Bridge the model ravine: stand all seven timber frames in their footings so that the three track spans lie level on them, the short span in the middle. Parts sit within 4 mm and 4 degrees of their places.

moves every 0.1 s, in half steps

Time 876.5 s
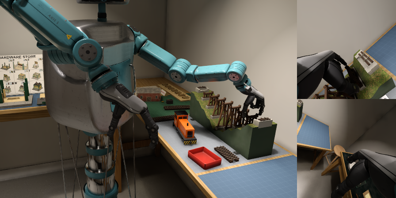C519 R490575398500600500593500463096t515488623i521606624m504606625e409484418 L616608526500600500406500465050t515498625i515409626m506457574e538569564

L500488500
L500476500
L495472509500502502500
L484472530502510502500
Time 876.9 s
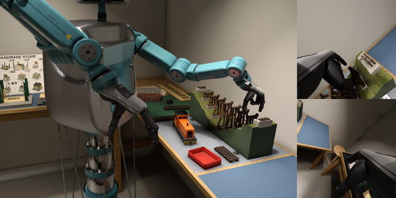C519 R490575398500600500593500463096t515488623i521606624m504606625e409484418 L615603527499600501406499466050t515498625i515409626m506457574e538569565

L471476555500520500500
L458478580500530500500
L450480593500534502500
L448480598500536502500
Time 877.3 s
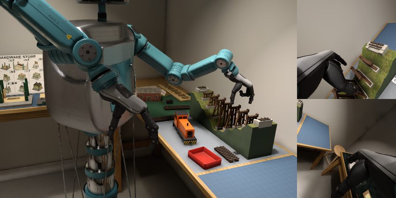C519 R490575398500600500593500463096t515488623i521606624m504606625e409484418 L608599541500600501401500484050t515498625i515409626m506457574e535578585

L446482598500536502500
L446486600502536502500
L448488600502536504500
L448490600500536504500
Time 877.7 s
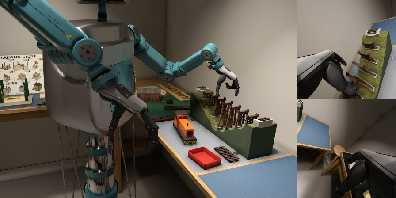C519 R490575398500600500593500463096t515488623i521606624m504606625e409484418 L596595562499600502400499510050t515498625i515409626m506457574e527581609

L448492600500536502500
L446492600500534502500
L446494600500534502500
L448496598500536502500
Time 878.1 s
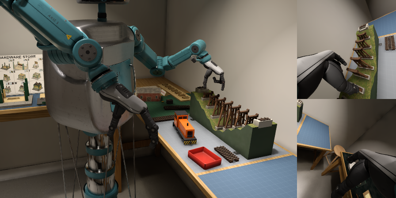C519 R490575398500600500593500463096t515488623i521606624m504606625e409484418 L585594583499600502406498535050t515498625i515409626m506457574e513578631

L448498598500536502500
L448502598502536502500e424492545
L448506598502534502500e430504528
L448510600502534502500
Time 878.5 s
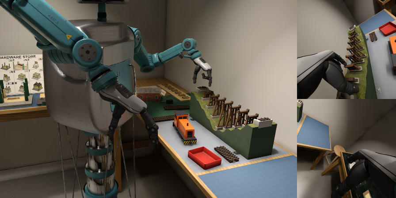C519 R490575398500600500593500463096t515488623i521606624m504606625e409484418 L574594604499600502419498558050t515498625i515409626m506457574e496576642

L446514600502536502500
L448520598502536502500
L448526596502534502500
L448532596502534502500
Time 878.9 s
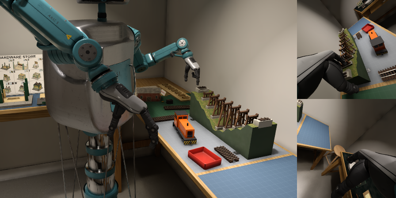C519 R490575398500600500593500463096t515488623i521606624m504606625e409484418 L561598627500600503439497579050t515498625i515409626m506457574e485576645

L448542594502536504500
L451552589502536504500
L456564581502536502500
L461578572502534502500
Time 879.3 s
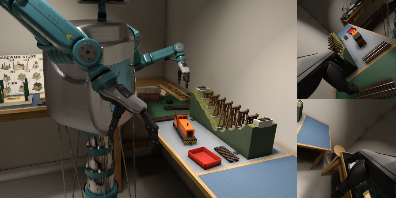C519 R490575398500600500593500463096t515488623i521606624m504606625e409484418 L552609645500600503462497592050t515498625i515409626m506457574e481575646

L469590559502534502500
L477602540504536500500
L487604523504530500500
L495596509502518500500
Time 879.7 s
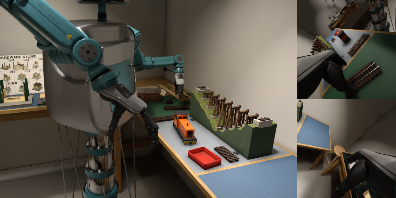C519 R490575398500600500593500463096t515488623i521606624m504606625e409484418 L547630653500600504483496598050t515498625i515409626m506457574e484575646

L500578502
L500554500
L500530500
L500512500
